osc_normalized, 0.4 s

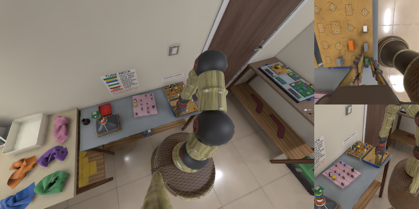R 409 -123 50, 0 0 -100, -99 -10 0, 22. Camera 41 175 1002, 47 -11 -88, -22 -97 0

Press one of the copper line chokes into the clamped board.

[0.003, 0.005, 0.090, 0.000, 0.000, 0.000, 0.67]
